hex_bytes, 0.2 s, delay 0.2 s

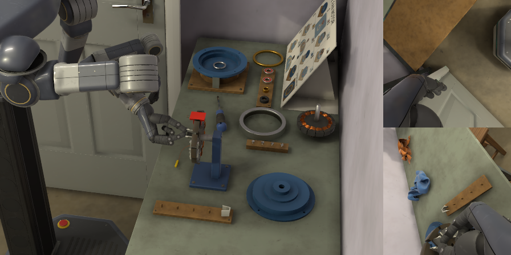R -28 1092 1385, 98 6 -18, -17 70 -69, 0, tips 15 38 124, 17 51 124, 6 44 73, -10 40 64, -21 39 60. L -205 1340 1938, -67 68 31, -68 -72 12, 96, tips 15 12 123, 21 -106 124, 4 -106 125, -12 -107 122, -28 -104 102. Base. Camera 2082, 0 61 79, 100 0 0

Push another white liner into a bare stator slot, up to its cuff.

8047FD841800800800E917F47E78037F182E8108008008008008008008008008007FF805804800800800000800800800800800800800800800800800800800800800800800800
